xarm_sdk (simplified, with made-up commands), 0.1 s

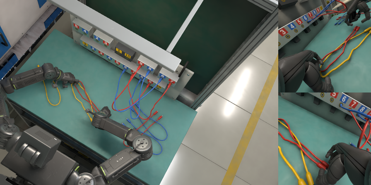R 464 -41 31, -10 26 -96, 97 -18 -15, 21, tips 14 16 90, 14 63 91, 5 37 62, -8 33 56, -18 32 50. L 521 201 33, -14 -16 -98, -77 64 0, 24, tips 13 -14 90, 14 -65 91, 5 -36 63, -9 -34 55, -18 -33 50. Base. Camera 16 -312 1710, 38 8 -92, 49 -86 13
right.set_servo_cartesian([463.7, -41.2, 31.5, -170.9, -13.6, 77.5])
right.set_gripper_position(223)
right.move_thumb(13.6, 16.1, 90.3)
right.move_index(13.7, 62.8, 91.3)
right.move_middle(5.3, 36.9, 62.5)
right.move_ring(-8.3, 33.5, 55.8)
right.move_little(-17.5, 32.5, 50.1)
left.set_servo_cartesian([520.6, 201.3, 33.1, 180.0, -12.4, -129.8])
left.set_gripper_position(249)
left.move_thumb(13.3, -14.3, 90.4)
left.move_index(13.6, -64.7, 91.2)
left.move_middle(5.0, -36.5, 62.5)
left.move_ring(-8.7, -33.8, 55.3)
left.move_little(-17.8, -33.3, 49.6)
base.move(0.0, 0.0, 0.0)

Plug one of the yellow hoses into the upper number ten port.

right.set_servo_cartesian([466.3, -37.5, 28.4, -170.9, -13.6, 77.5])
right.set_gripper_position(221)
right.move_thumb(13.7, 15.7, 90.4)
right.move_index(13.6, 63.3, 91.3)
right.move_middle(5.3, 36.9, 62.4)
right.move_ring(-8.3, 34.0, 55.4)
right.move_little(-17.3, 32.4, 50.1)
left.set_servo_cartesian([518.9, 197.5, 29.8, 180.0, -12.4, -129.8])
left.set_gripper_position(236)
left.move_thumb(13.2, -16.4, 90.4)
left.move_index(13.6, -62.2, 91.2)
left.move_middle(4.7, -36.5, 61.9)
left.move_ring(-8.9, -33.8, 54.5)
left.move_little(-17.5, -33.3, 49.5)
base.move(-0.1, 0.1, 0.0)
